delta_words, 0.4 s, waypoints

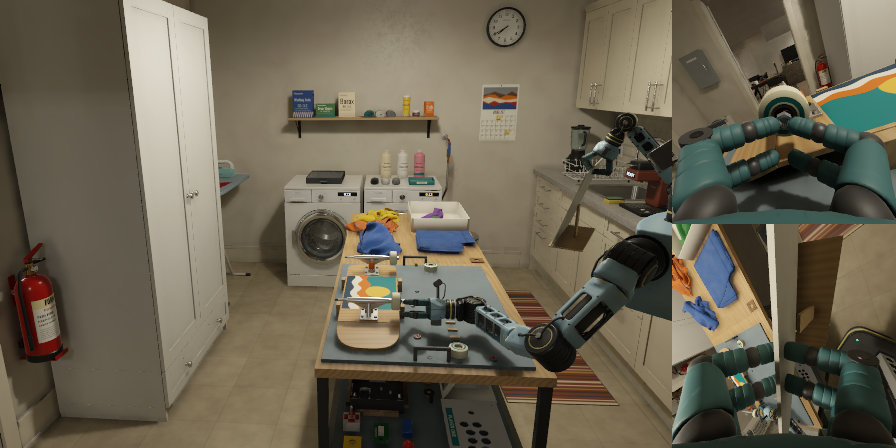R 956 327 1862, -36 90 24, 75 44 -50, 0, tips 19 -7 107, 19 5 107, -19 6 107, -19 -7 108. L 190 649 1395, -99 0 10, 10 38 92, 6, tips 19 11 109, 19 -12 109, -19 -12 109, -19 12 109. Base. Camera 738, 0 26 96, 100 1 0

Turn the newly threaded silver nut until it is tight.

R right 1 up 1 tipaway 0t500510491i500487489m500487489r500516482 L right 0 tipaway 0 close 1t500498499i500502499m500507500r500493500 B500500500
